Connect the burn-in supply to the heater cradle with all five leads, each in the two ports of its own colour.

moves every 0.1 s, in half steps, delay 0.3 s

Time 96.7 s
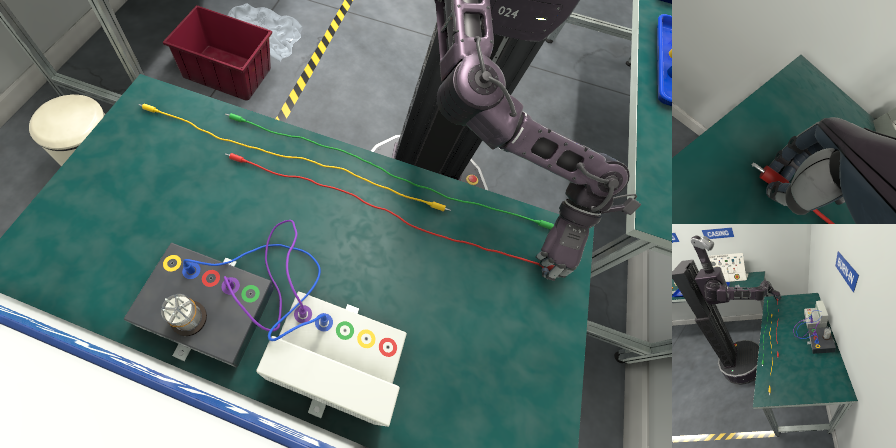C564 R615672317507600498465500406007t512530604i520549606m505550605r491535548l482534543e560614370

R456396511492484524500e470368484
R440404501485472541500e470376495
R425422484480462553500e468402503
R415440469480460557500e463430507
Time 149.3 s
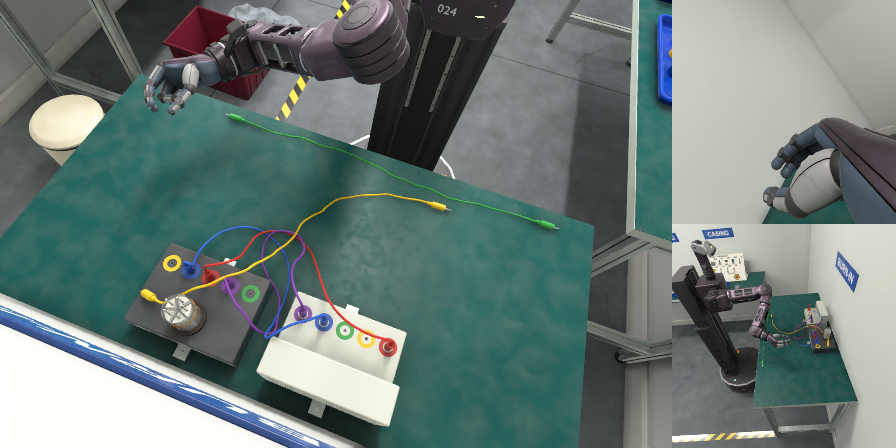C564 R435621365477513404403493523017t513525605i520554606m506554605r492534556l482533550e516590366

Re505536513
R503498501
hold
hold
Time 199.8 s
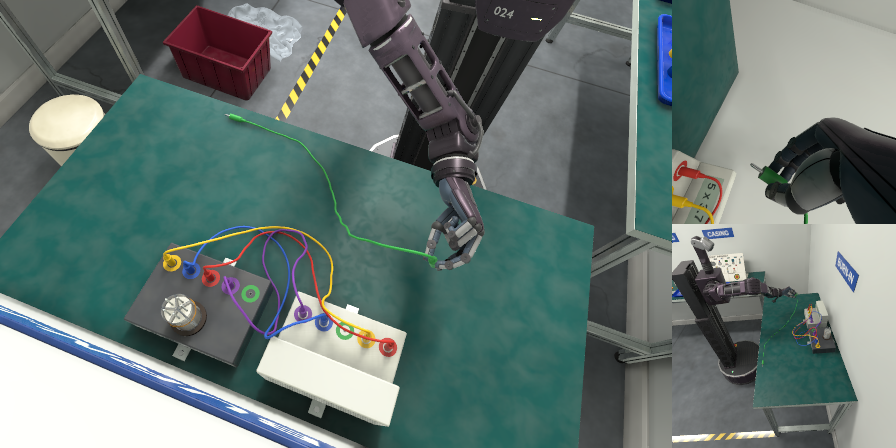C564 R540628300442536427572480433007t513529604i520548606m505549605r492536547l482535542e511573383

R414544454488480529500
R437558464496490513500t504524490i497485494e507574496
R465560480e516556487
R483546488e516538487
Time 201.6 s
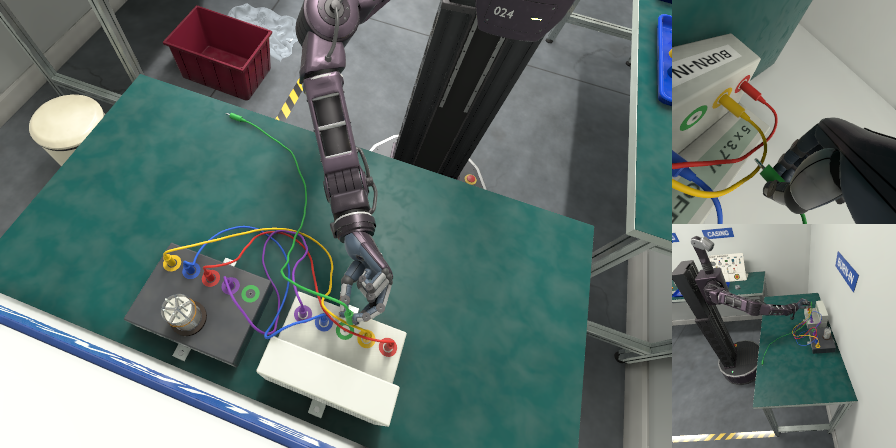C564 R512638284455507411589500455006t516529605i515549606m505547604r492536547l482535542e501601391

R518456509
R547450523501502497500
R578466539502506490500e494454501
R605486552509520473500t499524490
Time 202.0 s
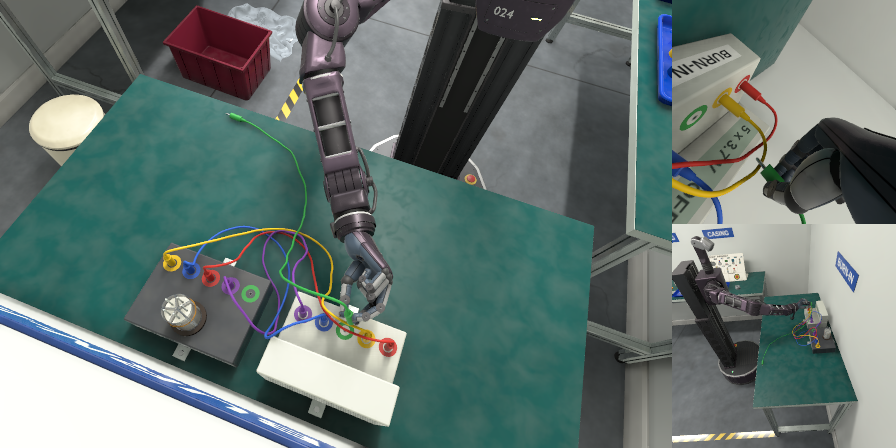C564 R512638284455508411589500455006t515529605i515549606m505547604r492536547l482535542e501600391

R616502556518534455500
R619514559525542443500e538484461
R617518560526544440500t499524490e545496457
R616518562524544441500e556504452
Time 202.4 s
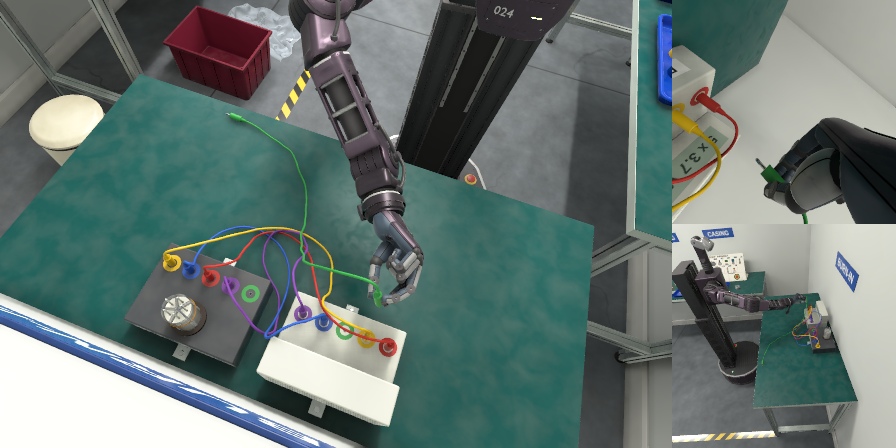C564 R524630290452512413587494451007t514529605i515549606m505547604r492536547l482535542e499592392

R616518560524542441500
R599514551520538450500
R586512542519532457500e555502463
R577510537516528461500
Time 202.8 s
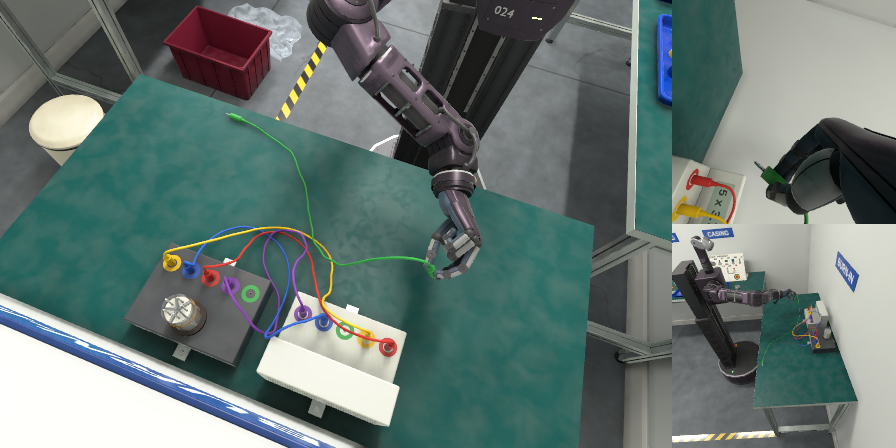C564 R546635302441546433563474427007t511529604i515549606m505548605r492536547l482535542e508591384

R583510541516530456500
R595514551520538450500t503523490i502483493m500491496e624374458
R607514556521544444500e631388467
R611516560524546441500e612432482
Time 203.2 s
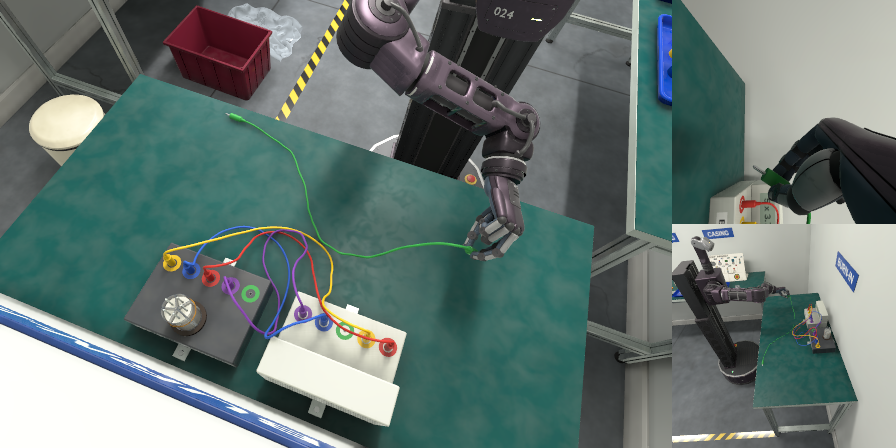C564 R564638311447571453536469412007t509529604i515548606m505549605r492536547l482535542e519591376

R611520560525546438500t505524490i499489495m499489495e584472489
R608520560525544438500t507524490i498491496e559512488
R608526560523540444500t509524490i498492496m498488494e543538487
R608532560521536449500e547548487
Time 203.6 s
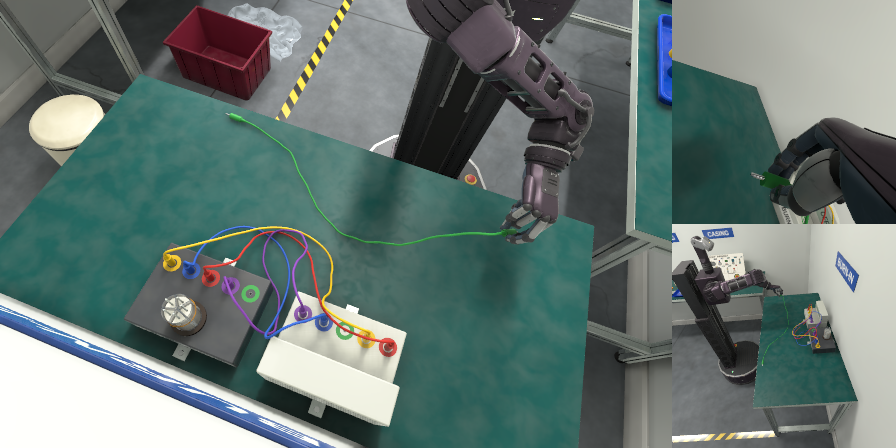C564 R584642322466591475502474403006t507529604i520545605m506550605r492536547l482535542e541573370

R601552554513526464500e562554489
R590580549506514481500t508523491i497490496e572564493
R562594534e561574496
R534596519
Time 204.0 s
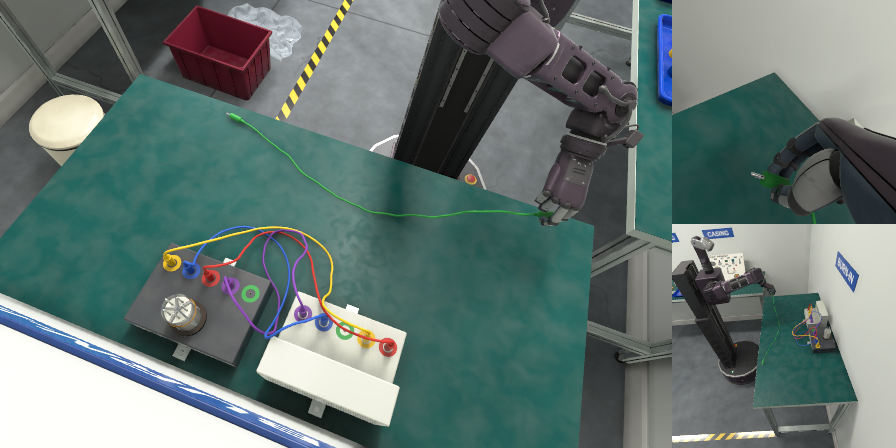C564 R608648335502600496467497406006t508529604i521546605m506550606r492536547l482535542e555579367

R511578508t507524490i497488494e513572503
R502558504e502558504
R499534503
R500514500
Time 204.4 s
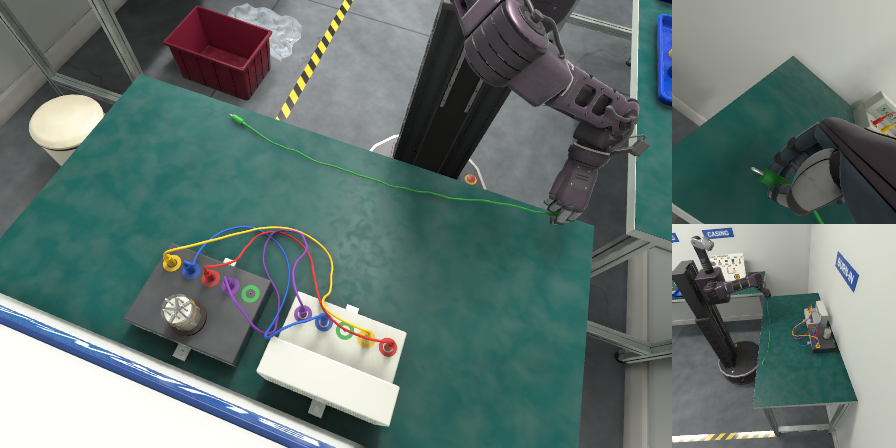C564 R618663340506600497463500407007t510529604i521547606m506550605r492536547l482535542e563590367

Rt508524490i496487495m499489495
hold
hold
hold
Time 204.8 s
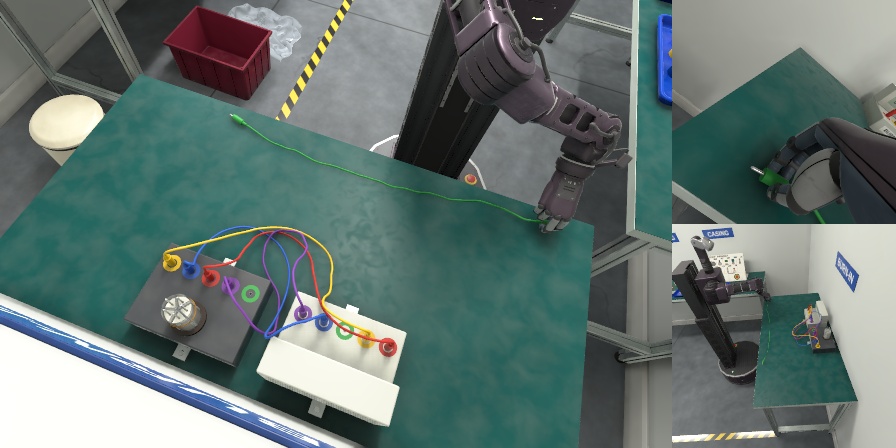C564 R618672340506600497463499407007t511529604i521547605m506550605r492536547l482535542e564598367

hold
R499502503
hold
R498502501
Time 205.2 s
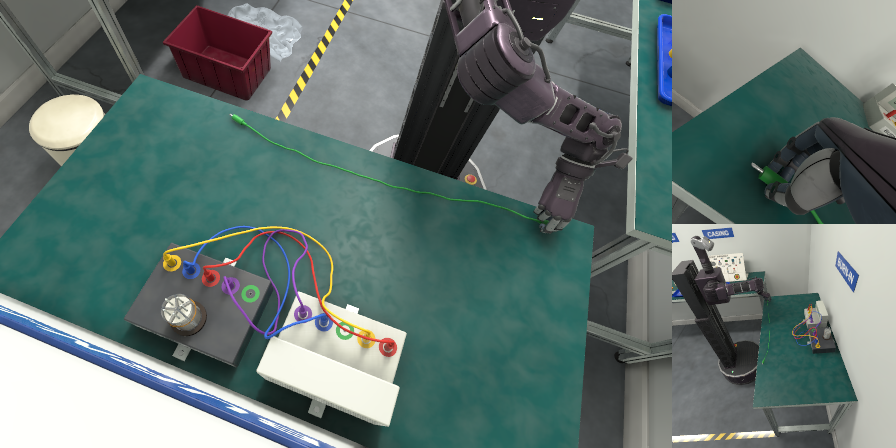C564 R618672340506600497464499407007t513528604i521548606m505549605r492536547l482535542e564598367

hold
hold
hold
R501500502t503516494i497490496m499494497
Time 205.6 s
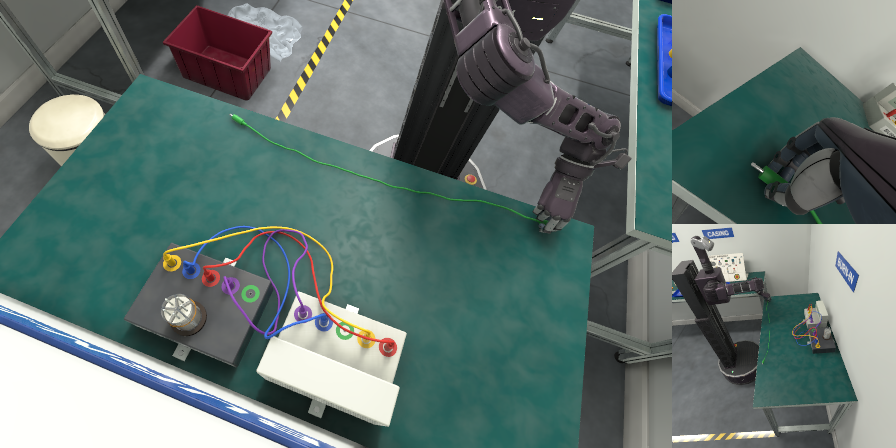C564 R618672341506600497464499407007t513528605i521548606m505549605r492536547l482535542e563598367

R501502502t501504499i499498499m500499499
Rt500498500i500502500m500502500
R501500502t500497500i500504500m500504500
R501488502t500494500i500508500m500506500r500500501l500500501
R499476503t500494499i500508499m500507500r500500503l500499503e496476497
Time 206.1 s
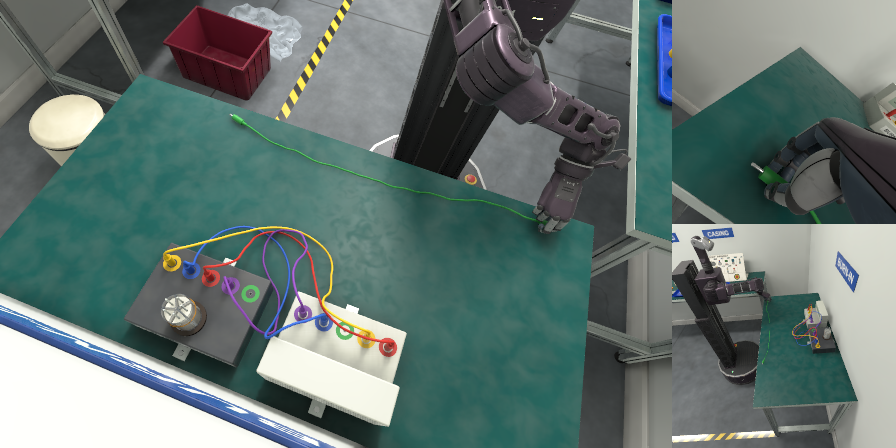C564 R618672340506600497463499407008t513528605i521548606m505549605r492536547l482535542e563598367

R493464504t500497500i499505500m500504501r500499503l501497503e494464496
R486462507i499501500m500501500r500498506l500499503e489456496
R476468510t500501500r500500504l501498503e480460496
R471478513r500500503e473470496
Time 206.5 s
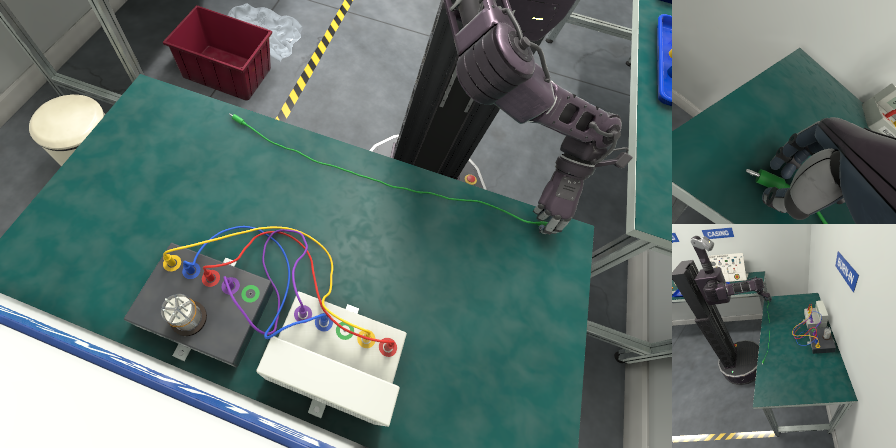C564 R618670341506600497463499407022t513522604i521556605m505556605r492536548l481535544e563595367

R471486514r500500502l501500504
R479490511r500499503
Rr500500502
Rr500500501l500500501
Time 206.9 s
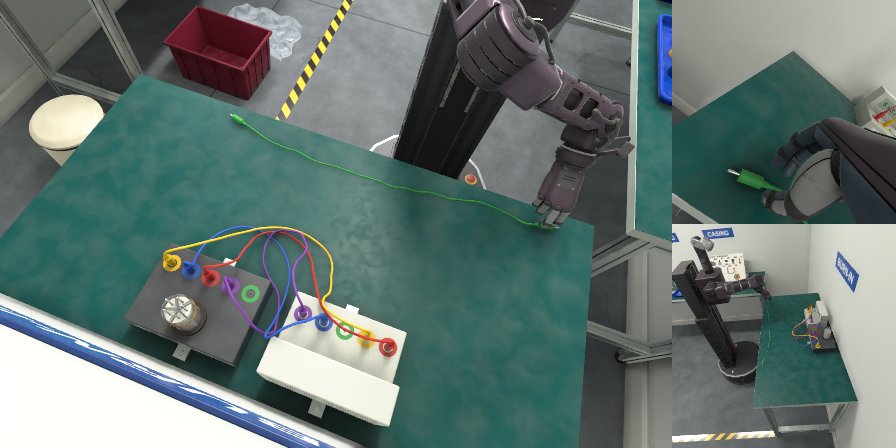C564 R614665342506600497464499407021t513522604i520556606m505556605r492535553l482532547e560590366

hold
hold
hold
R507504496500492500500i500499499
R516508492500486500500t500506499i500496499m500497499l500500499
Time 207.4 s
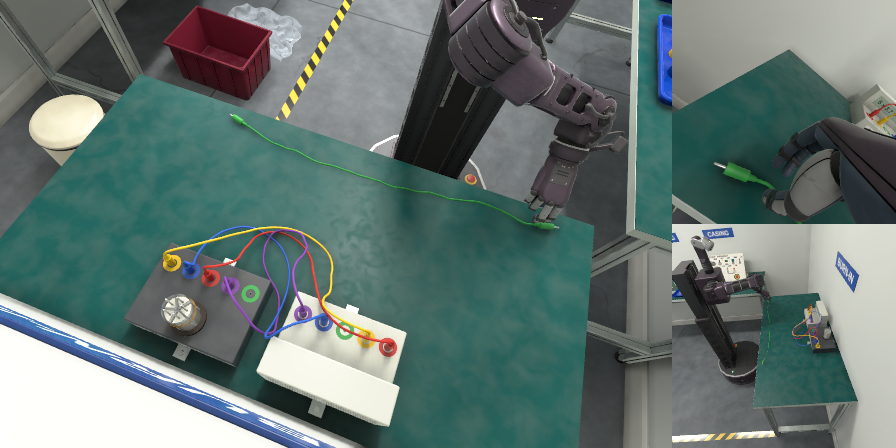C564 R611663343506600497463499407021t513522604i520556606m505556605r492534555l482533550e557588366

R525514487502478499500t500502500i500498500m500498500l500500499
R529518487502474499500t500507498i499496499m500497499r500500499e494538501
R528524488500470500500t500498500i500501500m500501500r500499500l500500501e487552502
R520530490500472500500t500507498i499497499m500497499r500500499l500500499e484558504
